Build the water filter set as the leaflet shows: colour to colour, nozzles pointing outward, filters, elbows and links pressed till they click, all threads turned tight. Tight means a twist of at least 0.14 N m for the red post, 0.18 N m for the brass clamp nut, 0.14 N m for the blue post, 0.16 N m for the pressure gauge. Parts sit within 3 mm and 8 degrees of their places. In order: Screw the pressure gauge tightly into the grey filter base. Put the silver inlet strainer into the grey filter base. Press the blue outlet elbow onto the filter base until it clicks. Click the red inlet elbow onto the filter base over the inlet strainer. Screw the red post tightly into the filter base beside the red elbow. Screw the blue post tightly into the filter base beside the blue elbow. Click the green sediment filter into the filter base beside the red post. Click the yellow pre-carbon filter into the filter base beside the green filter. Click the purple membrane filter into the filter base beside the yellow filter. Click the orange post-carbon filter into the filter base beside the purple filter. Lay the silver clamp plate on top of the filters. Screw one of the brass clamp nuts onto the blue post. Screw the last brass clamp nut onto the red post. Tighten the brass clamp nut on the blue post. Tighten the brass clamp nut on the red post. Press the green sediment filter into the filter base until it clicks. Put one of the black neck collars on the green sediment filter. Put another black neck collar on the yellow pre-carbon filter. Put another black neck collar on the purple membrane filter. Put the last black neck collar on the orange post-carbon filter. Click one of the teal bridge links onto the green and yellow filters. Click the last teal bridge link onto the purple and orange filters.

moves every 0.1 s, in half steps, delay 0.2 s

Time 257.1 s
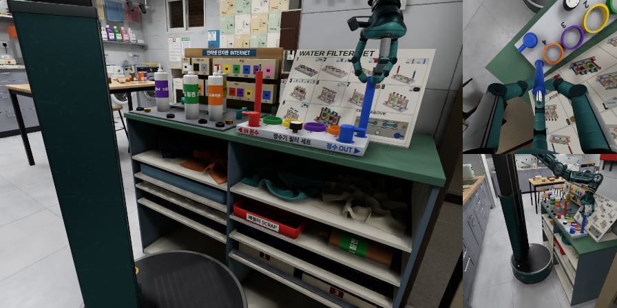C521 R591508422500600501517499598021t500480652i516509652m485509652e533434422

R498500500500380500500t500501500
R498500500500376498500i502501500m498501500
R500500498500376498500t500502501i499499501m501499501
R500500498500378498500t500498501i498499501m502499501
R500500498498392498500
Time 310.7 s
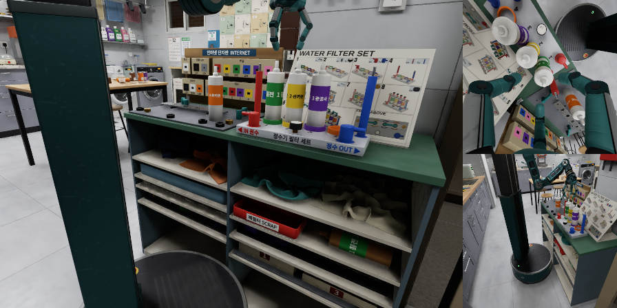C521 R536488457501600499401501516071t500456653i538522652m462522652e482464417

R391520566500472502500
R391522566502470502500
R391522564502464502500
R393522563502460502500
R402522556500460502500
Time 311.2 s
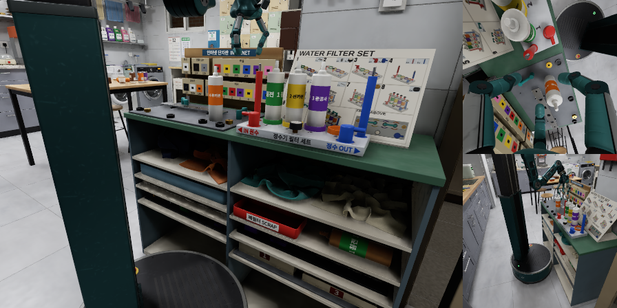C521 R508492475501600500401501490072t500456653i538522652m462522652e474465417

R418522548500462502500
R442522534502470502500
R466520521502480502500
R484514510502490502500
hold
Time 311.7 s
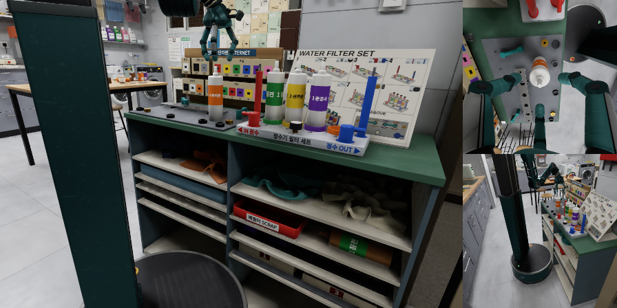C521 R487498486500600500409500459072t500456653i538522652m462522652e469465418

hold
R502500500500500500500
hold
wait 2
R500518498
R502534498
